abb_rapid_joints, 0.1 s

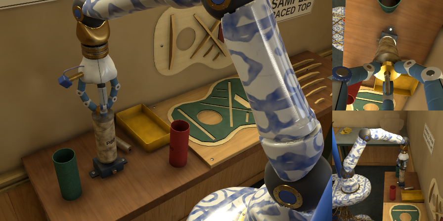R joints -18 24 0 90 0 66 35, 519 150 218, 0 0 -100, 96 -29 0, 25, tips 0 -21 146, 17 10 145, -18 11 145. Torso joints 577. Base. Camera -116 426 706, 64 -49 -59, -59 -81 2
MoveAbsJ [-17.9,24.3,0.2,89.8,0.0,65.8,35.0], vmax, fine, tool0;
g_MoveTo 24.9;
Set_thumb [0.0,-20.6,145.6];
Set_index [17.2,10.1,145.4];
Set_middle [-17.6,11.1,145.5];
Set_torso [577.1];
Set_base [0.0,0.0,0.0];

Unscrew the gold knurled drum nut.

MoveAbsJ [-13.8,24.3,5.5,89.8,-2.4,66.0,8.8], vmax, fine, tool0;
g_MoveTo 10.4;
Set_thumb [0.0,-8.7,140.0];
Set_index [3.1,0.9,138.2];
Set_middle [-3.3,1.8,137.7];
Set_base [-0.1,-0.1,0.0];
